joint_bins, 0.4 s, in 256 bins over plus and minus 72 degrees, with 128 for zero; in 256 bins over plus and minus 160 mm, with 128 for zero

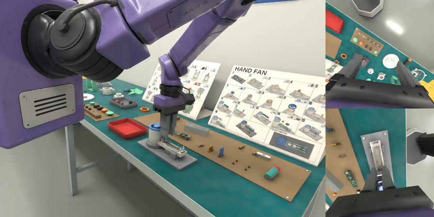R joints 154 52 10 135 86 62 149, 360 -275 71, 0 0 -100, -93 38 0, 17. L joints 151 40 39 89 -13 -109 63, 510 279 330, 0 0 -100, 0 100 0, 94. Torso joints 697. Base. Camera -196 -498 342, 87 38 -31, 42 -90 6

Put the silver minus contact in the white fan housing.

125 128 128 127 127 126 130 23 128 128 128 128 128 128 128 255 128 128 128 128
